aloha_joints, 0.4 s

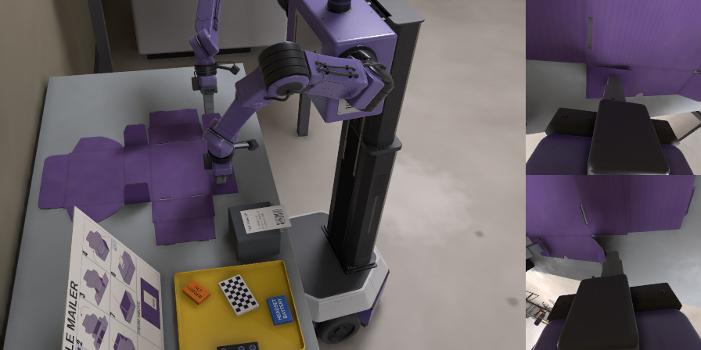R joints 115 61 40 131 -79 -48 80, 369 -157 50, 5 36 -93, -9 -93 -36, 0. L joints 125 18 24 117 -43 -23 46, 403 110 21, -3 -26 -96, -13 -96 26, 0. Torso joints 767. Base. Camera 665 1267 1147, -23 -69 -68, -95 30 2
[2.181, 0.320, 0.421, 2.048, -0.745, -0.400, 0.799, 0.00, 2.009, 1.056, 0.696, 2.290, -1.374, -0.831, 1.401, 0.00, 0.767, 0.000, 0.000, 0.000]

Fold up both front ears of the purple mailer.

[2.166, 0.319, 0.424, 2.040, -0.746, -0.395, 0.796, 0.00, 2.018, 0.916, 0.760, 2.283, -1.354, -0.791, 1.554, 0.00, 0.767, 0.000, 0.000, -0.001]
